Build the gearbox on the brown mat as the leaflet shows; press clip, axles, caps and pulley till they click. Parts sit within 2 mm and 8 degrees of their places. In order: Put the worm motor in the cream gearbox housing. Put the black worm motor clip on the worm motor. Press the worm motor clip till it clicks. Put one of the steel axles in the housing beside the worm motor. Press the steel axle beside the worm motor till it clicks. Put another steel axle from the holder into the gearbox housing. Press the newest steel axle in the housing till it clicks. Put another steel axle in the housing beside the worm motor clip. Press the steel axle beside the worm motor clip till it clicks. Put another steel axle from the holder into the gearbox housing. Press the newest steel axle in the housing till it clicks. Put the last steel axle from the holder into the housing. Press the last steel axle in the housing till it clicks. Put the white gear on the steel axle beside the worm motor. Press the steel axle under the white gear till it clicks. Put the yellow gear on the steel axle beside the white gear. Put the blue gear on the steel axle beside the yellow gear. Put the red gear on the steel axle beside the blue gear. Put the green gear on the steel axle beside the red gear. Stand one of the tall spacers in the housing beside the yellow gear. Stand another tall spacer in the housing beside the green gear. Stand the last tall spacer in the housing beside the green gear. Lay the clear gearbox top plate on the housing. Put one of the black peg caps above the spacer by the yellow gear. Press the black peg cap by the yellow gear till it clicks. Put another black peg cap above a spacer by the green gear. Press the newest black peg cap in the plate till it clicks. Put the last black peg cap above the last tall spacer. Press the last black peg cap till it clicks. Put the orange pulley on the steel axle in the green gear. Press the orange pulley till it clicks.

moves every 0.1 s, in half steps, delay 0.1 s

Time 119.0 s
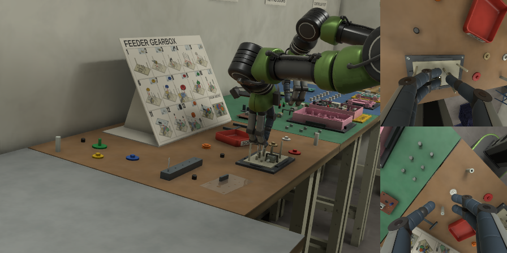C514 R581567625500600500525500403031t500475646i512523647m488523646e657514561 L553581559515596524553472580008t500513644i512488647m488488647e592515469

L501500496t500502503
L500486498t500503503
L500476500
L502468500
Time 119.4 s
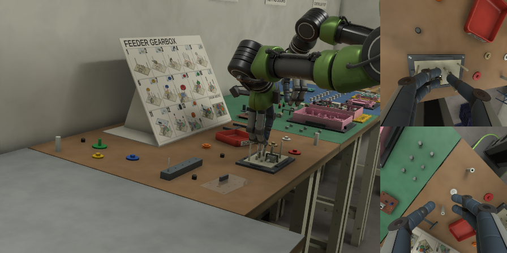C514 R581567626500600500525500403031t500475646i512523647m488523646e657514561 L553580558515596522553473580011t500515647i512487647m488487647e593515469

L496464493498500501500t500499499
L485462484496498501500
L462464470491496502500
L438468452483494504500t500499499
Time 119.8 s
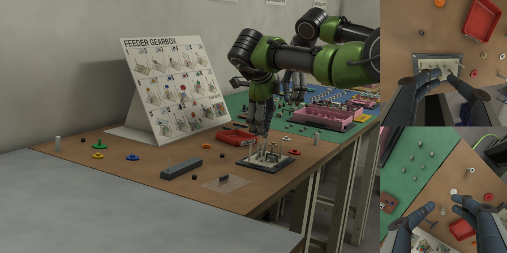C514 R581567626500600500525500403031t500475646i512523647m488523646e657514561 L552574557514597521553475581011t500515646i512487647m488487647e593515468

L413476435476490506500
L401482424469488507500
L394490420468488506500
L391494417466488506500
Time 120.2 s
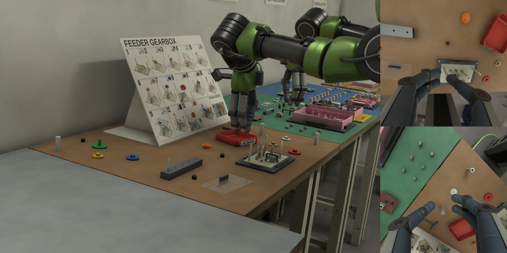C514 R581567626500600500525500403031t500475646i512523647m488523646e657514561 L538570546510599508549488586010t500514646i512487647m488487647e591515472

L389498417466488506500
L389500417466486504500
L391504417464486503500
L389508415464486503500
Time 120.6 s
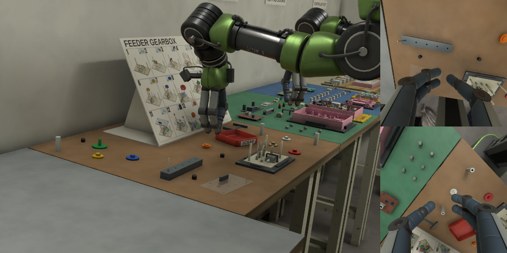C514 R581567626500600500525500403031t500475646i512523647m488523646e657514561 L519570532508599490542505590010t500514645i512487647m488487647e583516478

L396510421466488504500
L406512429470490503500
L426512442475492502500
L445512457481494501500
